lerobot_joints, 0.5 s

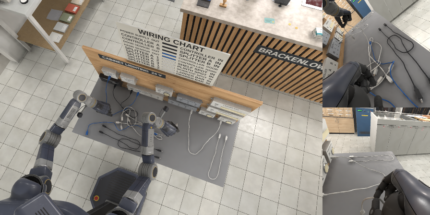R joints 6 57 -28 52 -25 -110 132, 639 -310 155, 43 -25 -87, -50 -86 0, 0, tips 18 38 106, 19 50 108, 7 45 63, -10 43 56, -22 42 51. L joints 29 62 -54 54 82 -89 -74, 575 161 112, -1 0 -100, -3 100 0, 11, tips 17 -28 107, 18 -66 108, 6 -43 74, -10 -40 66, -22 -39 60. Torso joints 670. Base. Camera 341 -312 1402, 30 10 -95, 33 -95 0
{"right_j1.pos": 5.7, "right_j2.pos": 57.2, "right_j3.pos": -27.7, "right_j4.pos": 52.5, "right_j5.pos": -24.5, "right_j6.pos": -109.8, "right_j7.pos": 131.9, "right_grip.pos": 0, "right_thumb_x.pos": 18.1, "right_thumb_y.pos": 38.2, "right_thumb_z.pos": 106.3, "right_index_x.pos": 19.5, "right_index_y.pos": 50.0, "right_index_z.pos": 107.6, "right_middle_x.pos": 6.7, "right_middle_y.pos": 44.8, "right_middle_z.pos": 63.0, "right_ring_x.pos": -9.8, "right_ring_y.pos": 42.5, "right_ring_z.pos": 55.7, "right_little_x.pos": -22.0, "right_little_y.pos": 42.0, "right_little_z.pos": 50.7, "left_j1.pos": 29.1, "left_j2.pos": 62.4, "left_j3.pos": -53.6, "left_j4.pos": 54.2, "left_j5.pos": 81.8, "left_j6.pos": -89.2, "left_j7.pos": -73.6, "left_grip.pos": 12, "left_thumb_x.pos": 17.3, "left_thumb_y.pos": -28.2, "left_thumb_z.pos": 106.6, "left_index_x.pos": 17.8, "left_index_y.pos": -65.6, "left_index_z.pos": 108.0, "left_middle_x.pos": 6.3, "left_middle_y.pos": -43.2, "left_middle_z.pos": 73.8, "left_ring_x.pos": -9.7, "left_ring_y.pos": -40.0, "left_ring_z.pos": 66.2, "left_little_x.pos": -21.7, "left_little_y.pos": -39.4, "left_little_z.pos": 59.7, "t1.pos": 669.9, "forward.pos": 0.0, "left.pos": 0.0, "turn_left.pos": 0.0}

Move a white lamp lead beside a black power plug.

{"right_j1.pos": 5.7, "right_j2.pos": 57.1, "right_j3.pos": -27.7, "right_j4.pos": 52.6, "right_j5.pos": -24.6, "right_j6.pos": -109.8, "right_j7.pos": 131.9, "right_grip.pos": 0, "right_thumb_x.pos": 18.8, "right_thumb_y.pos": 44.4, "right_thumb_z.pos": 102.4, "right_index_x.pos": 20.2, "right_index_y.pos": 43.7, "right_index_z.pos": 103.8, "right_middle_x.pos": 6.7, "right_middle_y.pos": 44.1, "right_middle_z.pos": 63.5, "right_ring_x.pos": -9.9, "right_ring_y.pos": 42.7, "right_ring_z.pos": 55.5, "right_little_x.pos": -21.4, "right_little_y.pos": 41.3, "right_little_z.pos": 51.3, "left_j1.pos": 17.8, "left_j2.pos": 64.3, "left_j3.pos": -53.4, "left_j4.pos": 43.0, "left_j5.pos": 80.0, "left_j6.pos": -76.2, "left_j7.pos": -66.7, "left_grip.pos": 12, "left_thumb_x.pos": 17.3, "left_thumb_y.pos": -28.5, "left_thumb_z.pos": 106.6, "left_index_x.pos": 17.8, "left_index_y.pos": -65.6, "left_index_z.pos": 108.0, "left_middle_x.pos": 6.3, "left_middle_y.pos": -43.2, "left_middle_z.pos": 73.9, "left_ring_x.pos": -9.8, "left_ring_y.pos": -40.5, "left_ring_z.pos": 65.6, "left_little_x.pos": -21.5, "left_little_y.pos": -39.4, "left_little_z.pos": 59.8, "t1.pos": 670.7, "forward.pos": 0.0, "left.pos": 0.0, "turn_left.pos": 0.0}
